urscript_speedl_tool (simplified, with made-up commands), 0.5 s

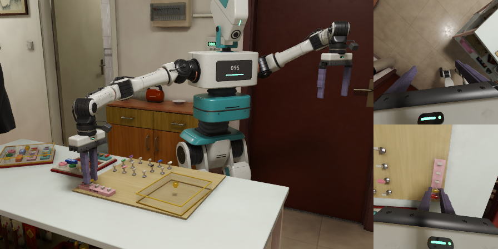R -341 487 1120, 0 100 0, -49 0 -87, 24. L 605 225 1388, 0 100 0, -90 0 -44, 128. Base. Camera 538, 0 25 97, 100 0 0

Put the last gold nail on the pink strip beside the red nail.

right: speedl(in_tool([0.000, -0.001, 0.023, 0.00, 0.00, 0.00]), a=5)
right: rq_move(208)
left: speedl(in_tool([0.000, 0.000, 0.000, 0.00, 0.00, 0.00]), a=5)
left: rq_move(0)
set_base([0.000, 0.000, 0.000])
